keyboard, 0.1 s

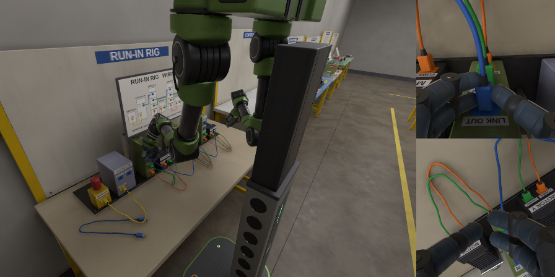R 171 600 1239, -38 91 18, -85 -26 -46, 6, tips 0 -12 146, 12 11 146, -12 11 147. L -290 695 942, -6 99 8, -70 1 -71, 9, tips 0 13 144, 12 -13 146, -12 -14 147. Base. Camera 843, 2 50 87, 100 -5 0

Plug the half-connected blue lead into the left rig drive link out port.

L> z9 thumb 0 6 2 index 0 -5 1 middle 0 -6 1
